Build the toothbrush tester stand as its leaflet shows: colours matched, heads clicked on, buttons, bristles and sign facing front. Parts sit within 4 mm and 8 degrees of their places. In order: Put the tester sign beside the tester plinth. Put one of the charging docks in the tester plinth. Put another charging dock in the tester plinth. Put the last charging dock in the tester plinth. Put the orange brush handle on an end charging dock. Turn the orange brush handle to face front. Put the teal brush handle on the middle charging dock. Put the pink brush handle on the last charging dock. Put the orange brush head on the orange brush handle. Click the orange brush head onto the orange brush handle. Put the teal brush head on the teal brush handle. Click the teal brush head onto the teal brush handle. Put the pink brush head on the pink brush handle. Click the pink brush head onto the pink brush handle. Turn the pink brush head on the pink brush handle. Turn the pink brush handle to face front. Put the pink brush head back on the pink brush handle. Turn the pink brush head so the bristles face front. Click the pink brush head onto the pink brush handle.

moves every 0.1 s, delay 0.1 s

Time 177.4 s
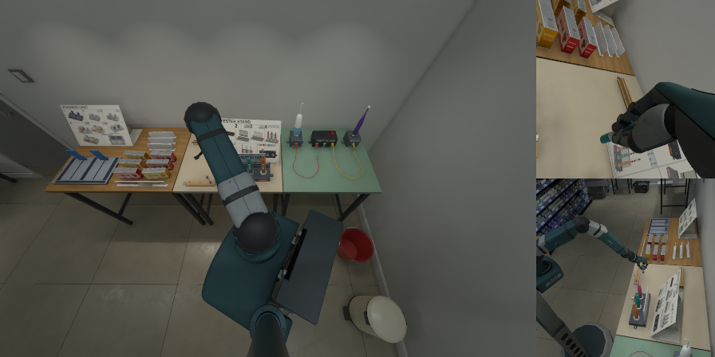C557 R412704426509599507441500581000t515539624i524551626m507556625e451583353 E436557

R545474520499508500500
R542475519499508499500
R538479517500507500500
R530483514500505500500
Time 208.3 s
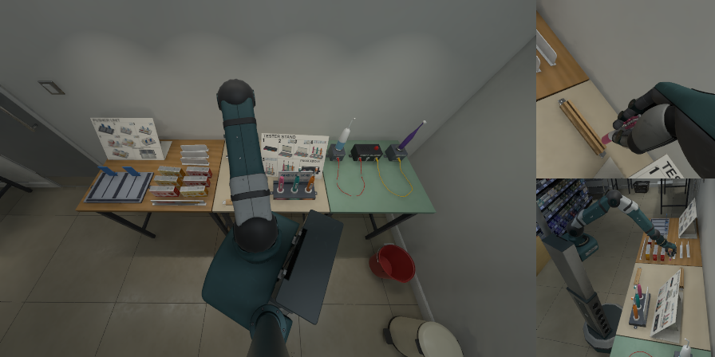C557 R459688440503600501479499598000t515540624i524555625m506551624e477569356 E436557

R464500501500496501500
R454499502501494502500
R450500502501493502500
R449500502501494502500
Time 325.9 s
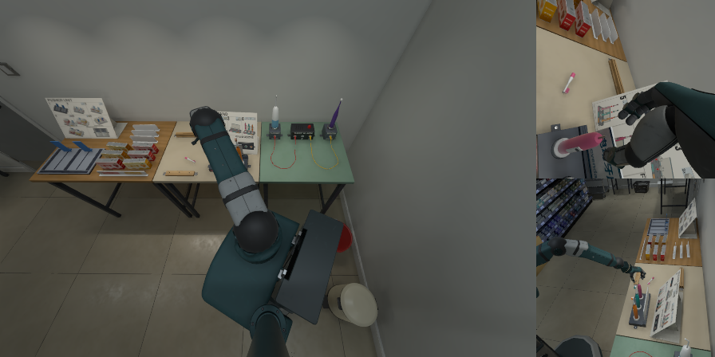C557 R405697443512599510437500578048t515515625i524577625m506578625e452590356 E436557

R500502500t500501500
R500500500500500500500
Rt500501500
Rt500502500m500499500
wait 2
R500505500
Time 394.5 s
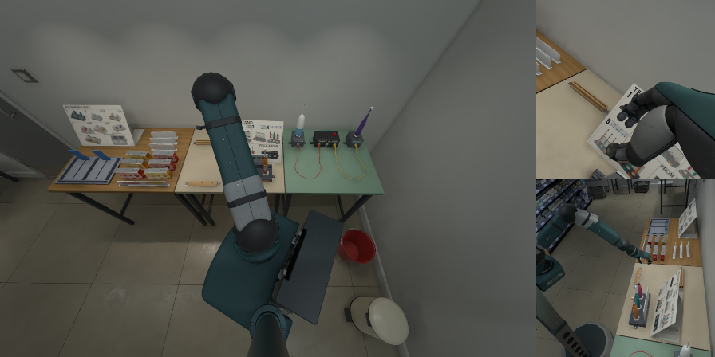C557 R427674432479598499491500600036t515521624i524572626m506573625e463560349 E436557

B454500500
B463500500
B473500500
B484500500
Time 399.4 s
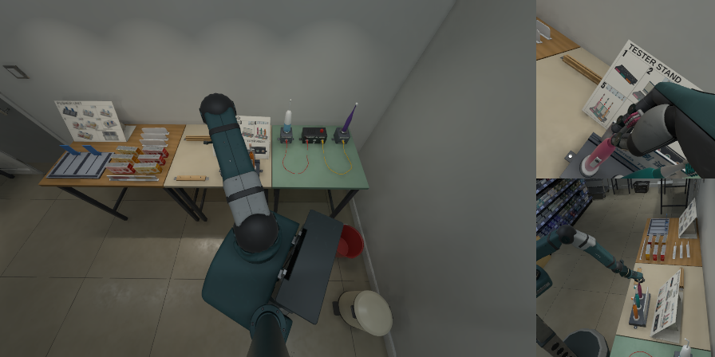C557 R427700433476597499496500600003t515536625i524550626m506557625e462579357 E436557

hold
hold
R500501499
R499502499501499499500
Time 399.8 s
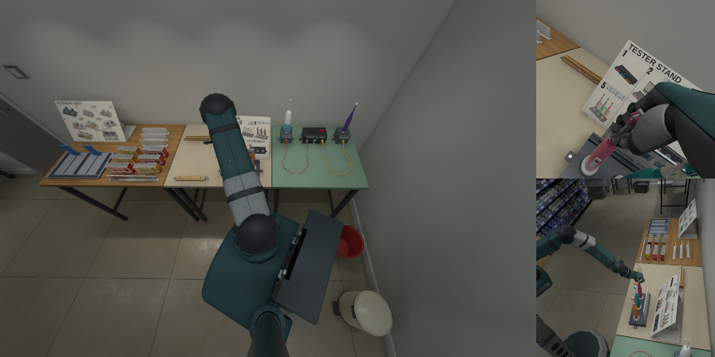C557 R427700433476597499496500600002t515536625i524549625m506557625e462579357 E436557

R499501500501496497500
R499501500500493495500t500505498
R498501500500492494500t500506498
R498501500501491493500
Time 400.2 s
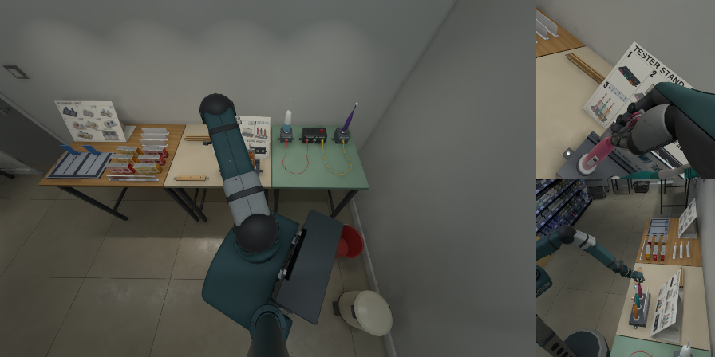C557 R427701433481598498488500599002t515537624i524549625m506557625e462579357 E436557

R499501500501490493500
R499501499501491493500
R499501499502491494500
R499501500502491494500
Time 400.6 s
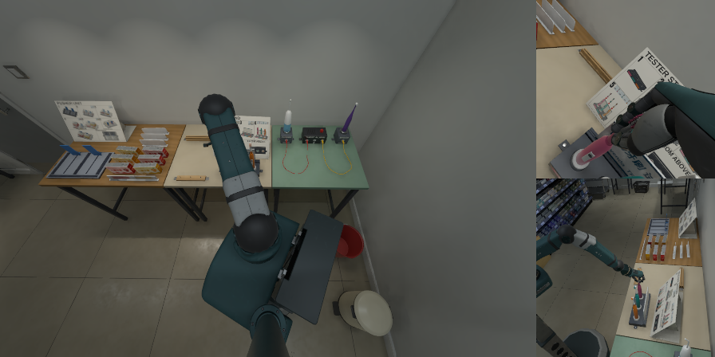C557 R427701433492600498474500597002t515537624i524549625m506558625e461579357 E436557

R498501500502491494500
R498500499502491494500
R499500499502490494500
R499500500503490494500
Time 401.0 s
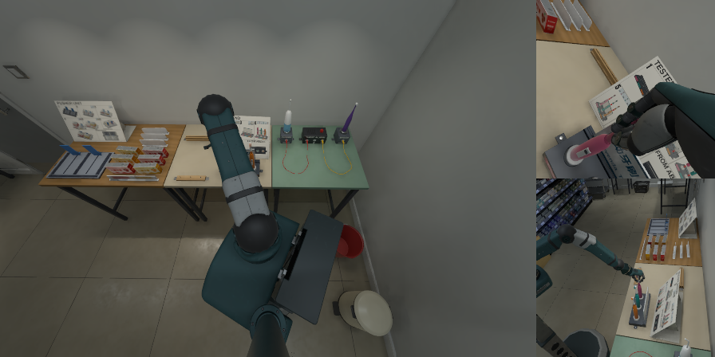C557 R427701433502600501461500592001t515537624i524549625m506558625e461579356 E436557

R499500500503491494500t499505499m500496498
R499501499503492495500
R499501499503493496500
R499500500502495497500
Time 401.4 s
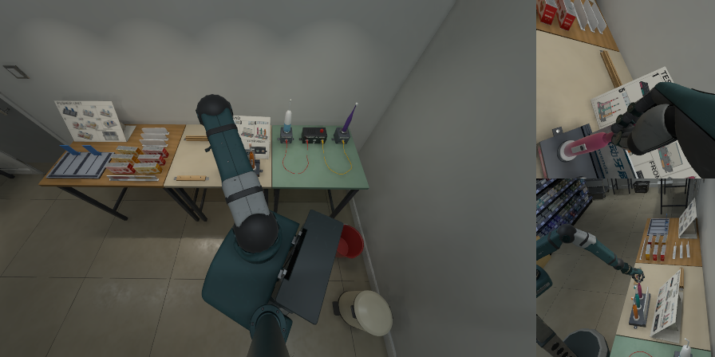C557 R426701433509599506449499586001t515537624i524549625m506558625e460579356 E436557

hold
hold
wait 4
R501499500t500504499i500499500
Rt500501500i500499500m500499500
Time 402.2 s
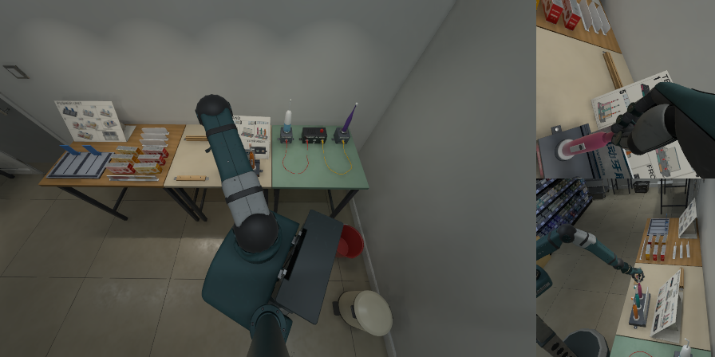C557 R426701433511599508447500584001t515537624i524549625m506558625e460579356 E436557

Rt500499500i500501500m500501500
Rt500497500i500504500m500503500
Rt500495500i501506500m500505500
Rt500488499i502520500m500513499
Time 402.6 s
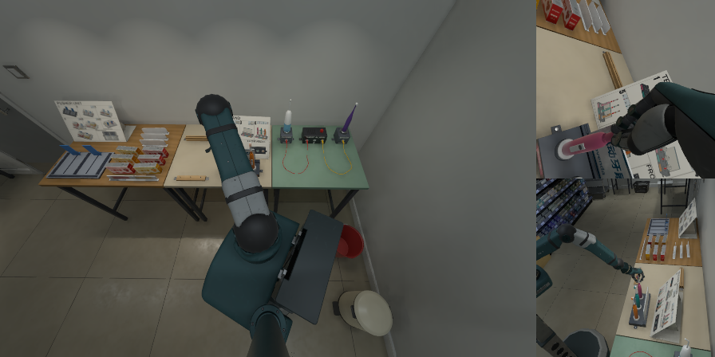C557 R427700433511599508447500585003t515536625i524548625m506559626e460579356 E436557

Rt500491500i501518500m500508500
Rt500494500m500503500
Rt500499500i499505500
Ri499501500
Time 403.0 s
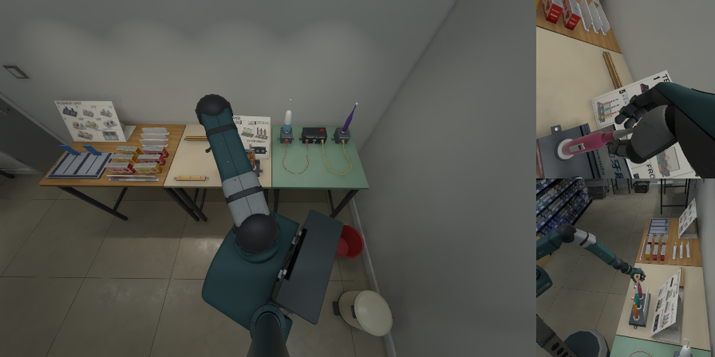C557 R427700433511599508447500585027t515526624i525567626m506569625e460579356 E436557

hold
R500500500499503502500
R500500501497506504500
R501500502497508505500
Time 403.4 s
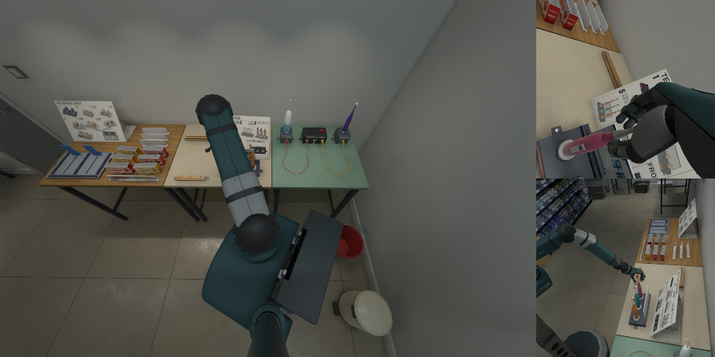C557 R427701433509599506449500586026t515526624i524568625m506567625e460579356 E436557

R501500502497509506500
R501500502497510506500
R502500502497510506500
R502500502498509505500
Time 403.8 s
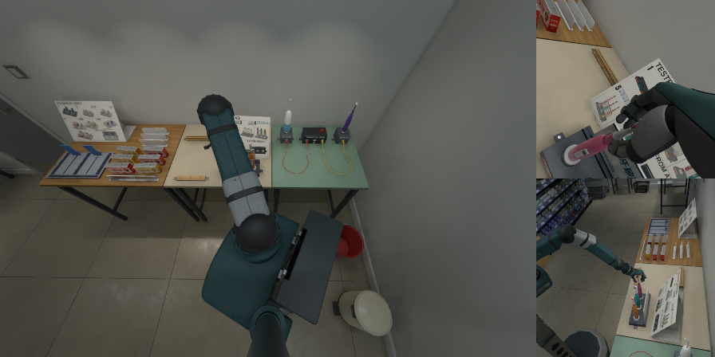C557 R427701434501600501462500592026t515526624i524568625m506567625e461579356 E436557

R501500501499506504500
R500500500499503502500
hold
hold
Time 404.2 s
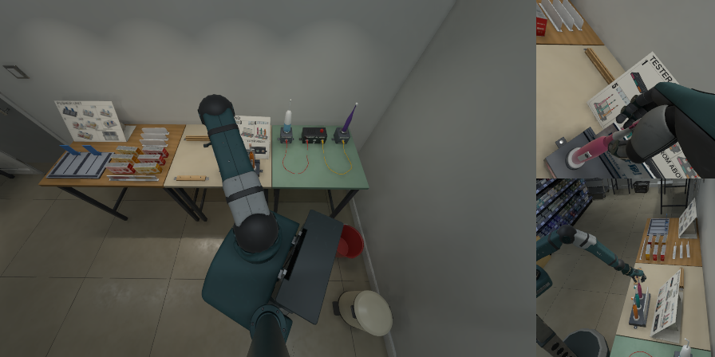C557 R427700434496600499469500595026t515526624i524568625m506567625e461580357 E436557

R501500500500502501500
R502500500500504503500
R502500500500504503500
R501499500500503502500
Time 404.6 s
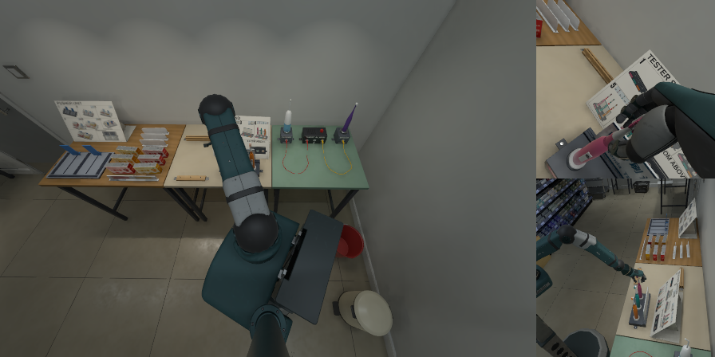C557 R427701434493600499473500596026t515526624i524568625m506567625e461579357 E436557

hold
hold
Rt500505500i500495500m500495500
hold
Ri500494500m500495500
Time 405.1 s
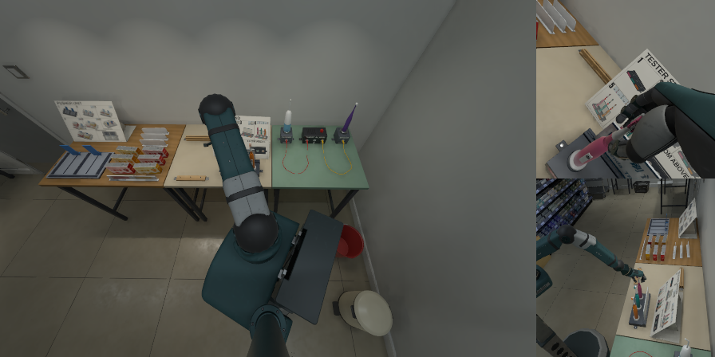C557 R427700434492600499475499597025t515527624i524567626m506566626e462579357 E436557

Rt500504500i500494500m500494500
Rt500504500i500494500m500495500
Rt500504500i500494500m500494500
Rt500504500i500494500m500494500
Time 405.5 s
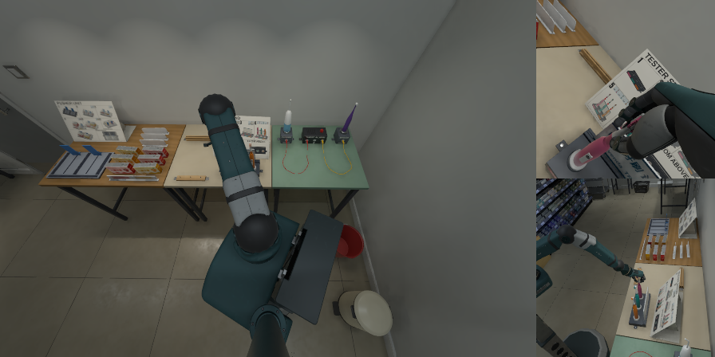C557 R427700434492600499475499597012t515532624i524559626m506559626e462579357 E436557

Rt500504500i500494500m500494500
Rt500501500m500497500
Rt501507498i499497498m500497498
Rt501514495i498495497m499495496
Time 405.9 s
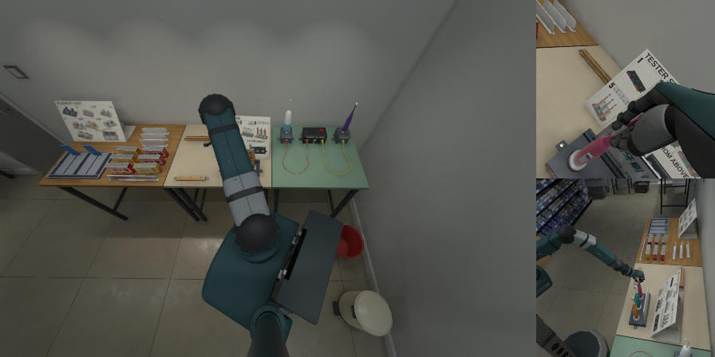C557 R427700434492600499475499597005t515534625i525554626m507554626e462579357 E436557

R500501500t502518493i498494496m499493495
Rt501512496i498496498m499495497
Rt501510497m500494497
Rt501509497m500493497
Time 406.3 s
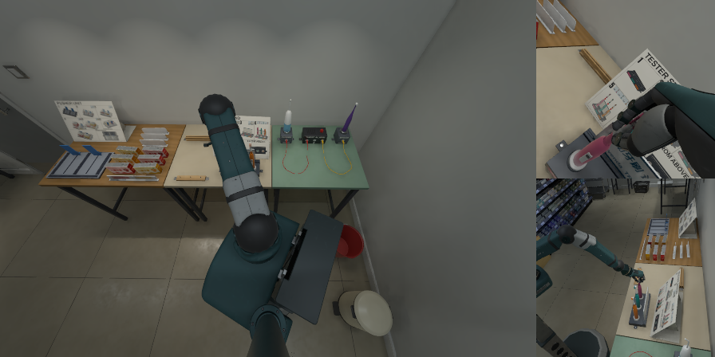C557 R427700434492600499475499597002t515537624i524554625m506555626e462579357 E436557

hold
hold
R500500500501501501500t501508498i499496499m500495498
R500501499502501501500t500506498i500497499
R501501499502500501500t500505498m500496498
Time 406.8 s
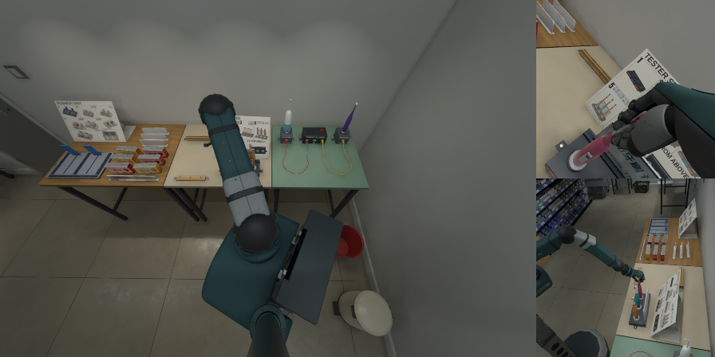C557 R427700434491600499475498597003t515537624i523554625m506555626e462579357 E436557

R500501499502499500500
R499501499502497499500i499498499
R499501500502495497500t500505499i499499500
R499501500502494495500t500504499
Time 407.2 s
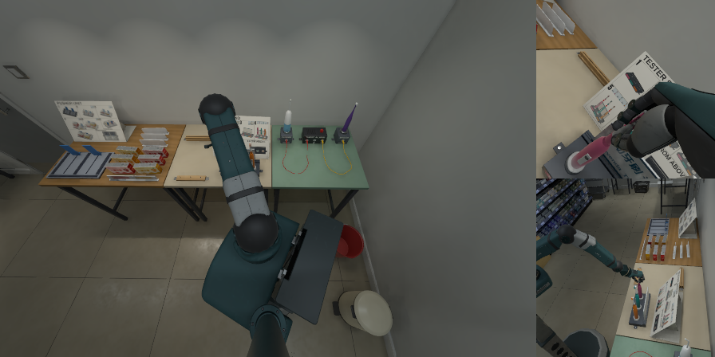C557 R427701434492600503473495596003t515536624i524554625m507555625e462579357 E436557

R499501499501493495500m500497499
R498501499502493495500
R498501500502492495500t500505499i500498499m500497498
R499501500502493495500m499496498
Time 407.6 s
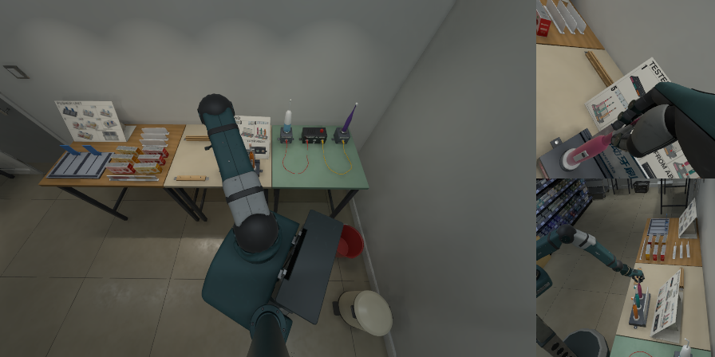C557 R427701434498600505463495593004t515536624i524554626m507555626e461579357 E436557

R500501500501495496500
R500501500500498499500
R500501500499502501500
R500501500499503502500
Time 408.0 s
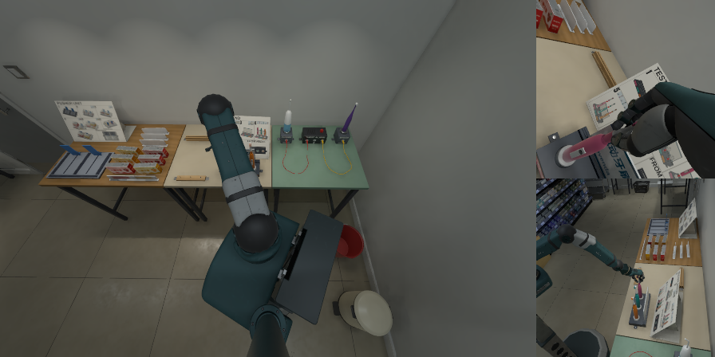C557 R427701434503600507457495590003t515536624i524554625m506554625e461579356 E436557

R500501500499503502500
hold
hold
Rt500507498i499497499
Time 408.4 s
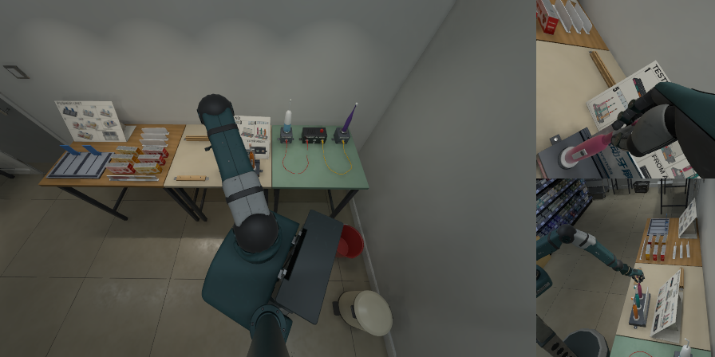C557 R427701434501600505460496592003t515536624i524554625m506554625e461579356 E436557

Rt500512496i498495498m500494497
Rt501515495i498493498m500492496
Rt501516495
hold
Rm499491495
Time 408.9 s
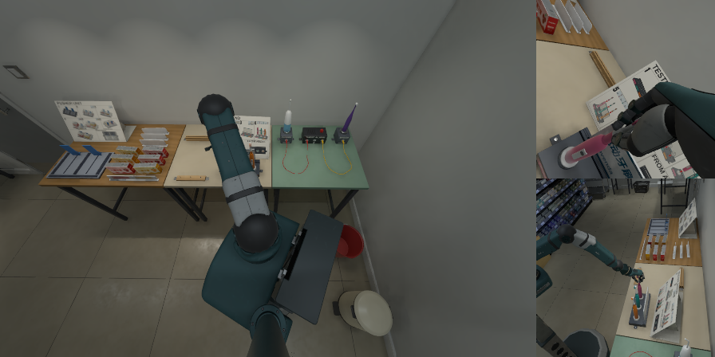C557 R427701434501600505460496592002t515537624i524554625m506555625e461579356 E436557

Rt500514494
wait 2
R500501501501499499500
R500501500501498499500
R500501500501498498500
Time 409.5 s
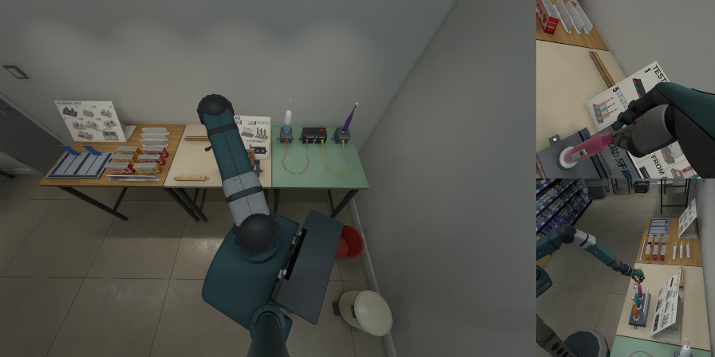C557 R427701434502600506459495591001t515537623i524554625m505554625e461579356 E436557

R500501500501497498500
hold
hold
R500504500
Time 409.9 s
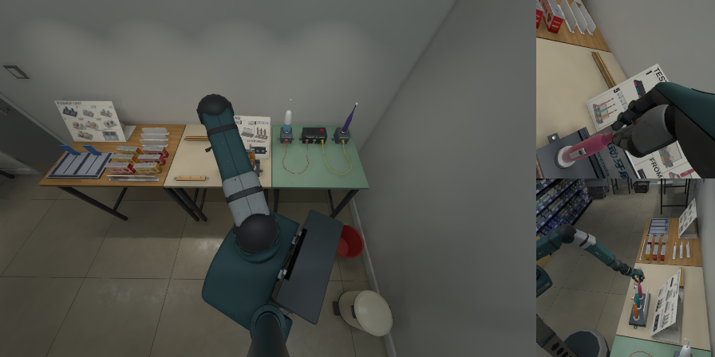C557 R427701434503600508456495590001t515537623i524554625m505554625e461579356 E436557

R500508500t501515495i498492497
R500512500
R500514499
R501512499
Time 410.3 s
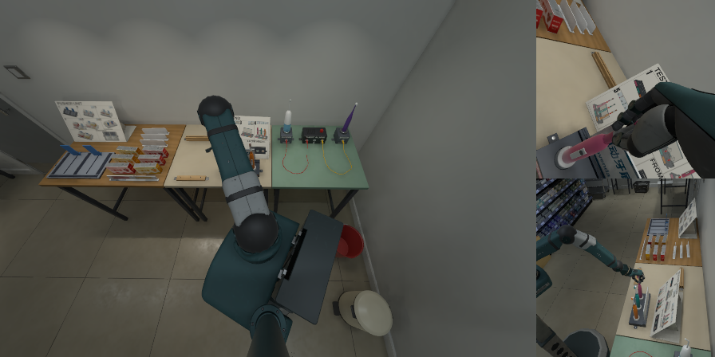C557 R427702434503600508456494590001t515537623i524553625m505554625e460580357 E436557

hold
hold
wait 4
R500505500
R500502500
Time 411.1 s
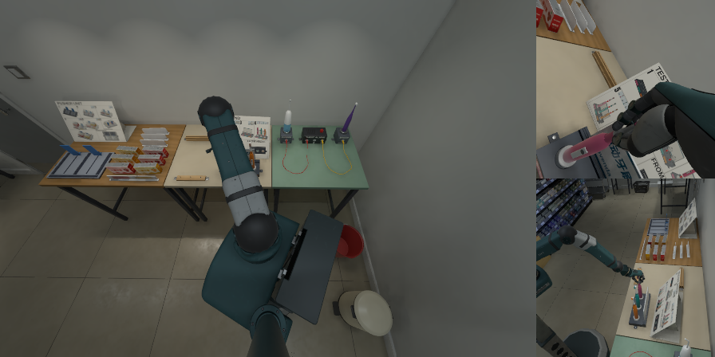C557 R427703434503600508456494590001t514537623i524553625m505554625e460581358 E436557

R500499500
R500497499
R500497500
Rt500510497i499495498m501494498
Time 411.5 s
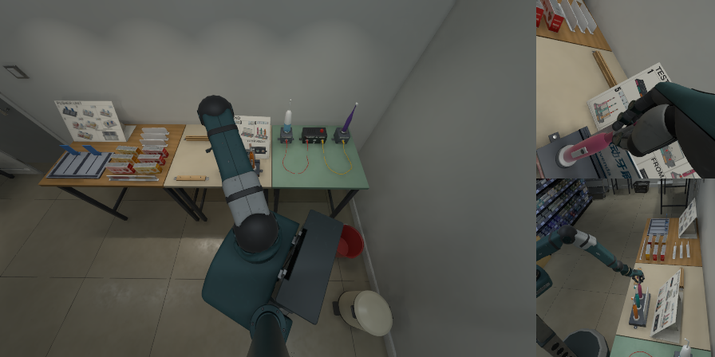C557 R427702433503600507456495590001t515538624i524553625m505554625e461580356 E436557

hold
Rm500494497
hold
hold
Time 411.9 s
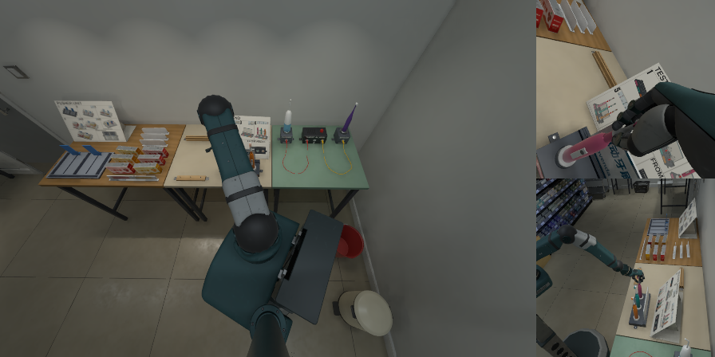C557 R427702434503600507456495590002t514537624i524553625m507555626e461580356 E436557

R500499499
hold
R500500500t500508497i499496498m500495497
R500501501t500506498i499497499m500496498
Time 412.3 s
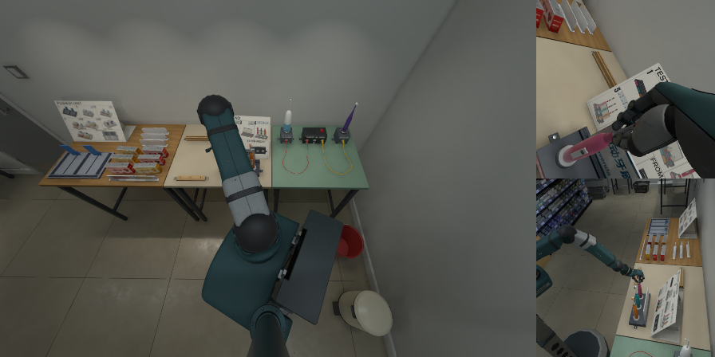C557 R427702434503600507456495590002t514537624i524553625m506554625e461580356 E436557

R501501501499501500500t500505498i499498499
R501500501499502501500t500504499m500497499
R500500500499503502500i499498499
R500500500499503502500t500503499
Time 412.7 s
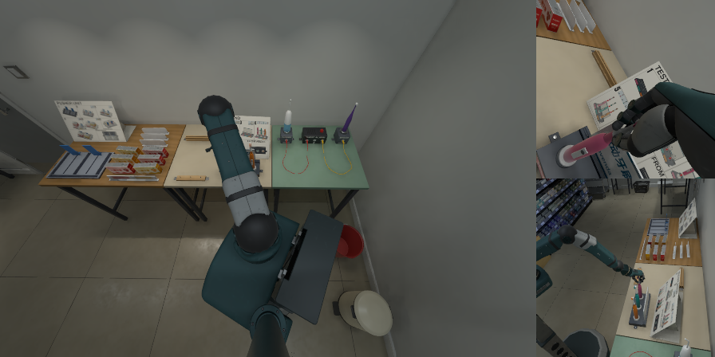C557 R427702434503600506457496590003t514536624i524554625m506555625e461580357 E436557

R501499500499503502500
R501499500499503503500i499499500
R501500500500503502500
hold
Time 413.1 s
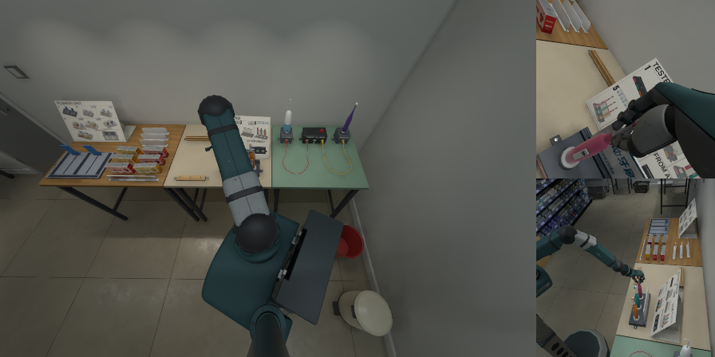C557 R427702434500600505462496592003t514536624i524554625m506555626e461580357 E436557

R500500500
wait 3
R500501500t500503499m500498499
Rt500501500i500499500m500499500
Rt500499500i500501500m500501500
Rt500497500i500504500m500504500
Rt500495500i500506500m500506500
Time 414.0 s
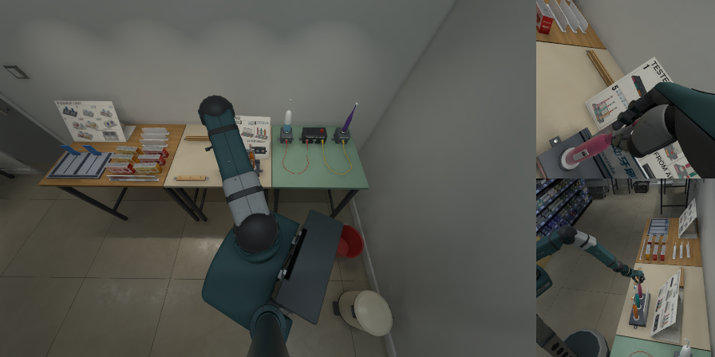C557 R427702434499600505463495593005t514535624i524554626m506555626e461580357 E436557

Rt500487500i501516500m500516500
Rt501489501i500514500m500513500
Rt501494501i500509500m500508500
Rt501499500
